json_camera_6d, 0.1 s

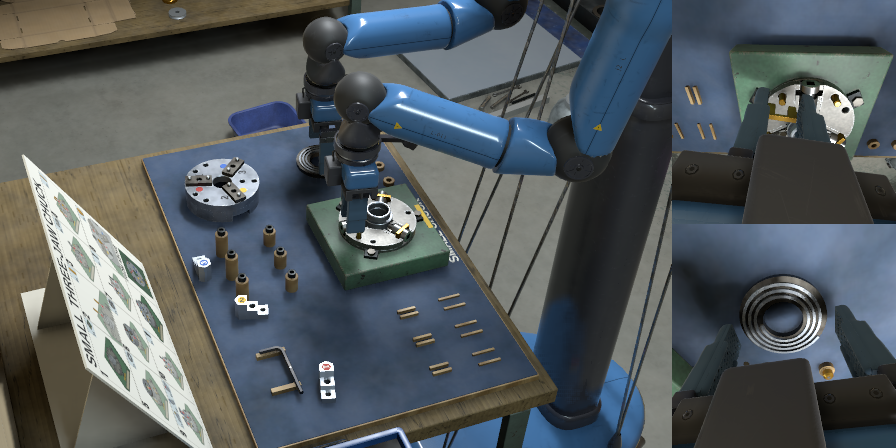R -25 -132 1970, -4 75 66, -18 -66 73, 94. L 26 -11 1739, -4 76 65, -19 -65 74, 29. Base. Camera 1250, 4 -75 -66
{"right": {"position": [-0.025, -0.132, 1.970], "rotation": [-0.984, 0.092, -0.156, -0.177, -0.658, 0.732], "gripper": 0.094}, "left": {"position": [0.026, -0.011, 1.739], "rotation": [-0.981, 0.098, -0.167, -0.190, -0.648, 0.738], "gripper": 0.029}, "base": [0.000, 0.000, 0.000]}

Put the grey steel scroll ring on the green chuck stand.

{"right": {"position": [-0.025, -0.132, 1.970], "rotation": [-0.984, 0.091, -0.156, -0.177, -0.657, 0.732], "gripper": 0.094}, "left": {"position": [0.013, -0.024, 1.757], "rotation": [-0.941, 0.198, -0.274, -0.336, -0.633, 0.697], "gripper": 0.000}, "base": [0.000, 0.000, 0.000]}
